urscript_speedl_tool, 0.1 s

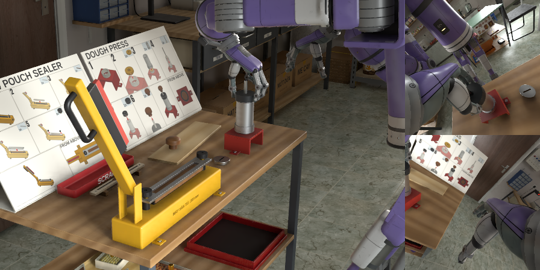R 321 562 1987, 0 100 0, -82 0 57, 96, tips 15 -12 123, 21 106 124, 4 106 125, -13 107 122. L 128 579 1800, 0 100 1, -90 0 43, 50, tips 16 -14 125, 24 -78 125, 7 -79 125, -10 -43 56. Base. Camera 737, 0 36 93, 100 -1 0

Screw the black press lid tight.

speedl(in_tool([0.000, 0.000, 0.000, 0.00, 0.00, 0.00]), a=5) # right
rq_move(0) # right
set_thumb([0.000, 0.000, 0.000]) # right
set_index([0.000, 0.000, 0.000]) # right
set_middle([0.000, 0.000, 0.000]) # right
set_ring([0.000, 0.000, 0.000]) # right
speedl(in_tool([0.000, 0.000, 0.000, -0.03, 0.00, 2.05]), a=5) # left
rq_move(160) # left
set_thumb([-0.005, 0.042, 0.011]) # left
set_index([-0.002, -0.024, 0.000]) # left
set_middle([-0.003, -0.019, 0.001]) # left
set_ring([0.000, 0.000, 0.000]) # left
set_base([0.000, 0.000, 0.00])
